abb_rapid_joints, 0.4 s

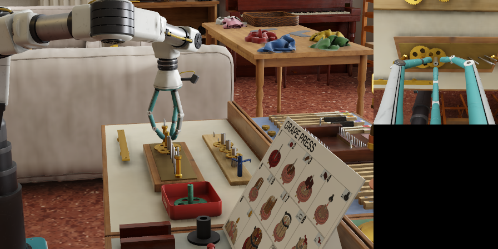R joints 111 50 -115 101 -84 75 -4, 528 -200 94, 0 0 -100, -60 -80 0, 26, tips 0 -19 199, 17 10 200, -17 9 200. Torso joints 255. Camera 84 -1964 616, 26 93 -26, 96 -28 -2
MoveAbsJ [111.4,49.8,-114.6,101.3,-83.7,75.0,-4.1], vmax, fine, tool0;
g_MoveTo 25.8;
Set_thumb [0.0,-19.2,199.4];
Set_index [16.8,10.0,199.7];
Set_middle [-16.7,9.4,200.0];
Set_torso [255.5];

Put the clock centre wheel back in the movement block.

MoveAbsJ [112.9,46.0,-113.7,94.2,-80.0,77.4,-8.0], vmax, fine, tool0;
g_MoveTo 25.7;
Set_thumb [0.0,-18.7,199.4];
Set_index [16.2,9.9,199.6];
Set_middle [-16.7,9.2,200.0];
